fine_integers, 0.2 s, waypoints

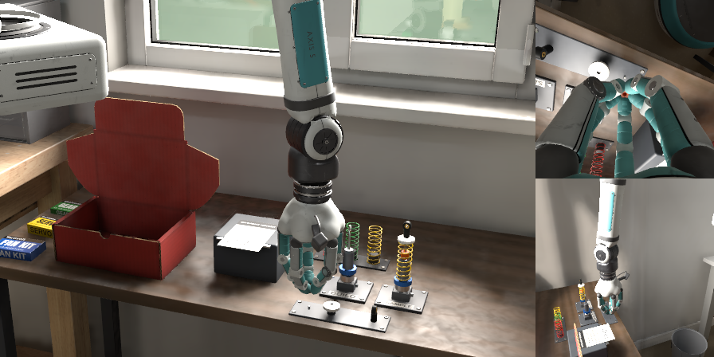R 494 -104 54, 0 0 -100, -6 100 0, 8, tips 0 -11 147, 11 -4 146, 7 10 147, -7 10 147, -12 -4 147. Base. Camera -226 -966 661, 55 75 -36, 81 -59 1
49442,-10378,5404,899,-31396,35,781,0,-1123,14735,1134,-353,14609,717,1007,14697,-719,977,14691,-1169,-376,14653,0,0,0

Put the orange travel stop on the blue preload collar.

49984,-10256,11916,5423,-30947,54,0,0,-319,14319,382,-142,14168,83,105,14088,-151,246,14184,-318,-102,14171,-41,3,-1
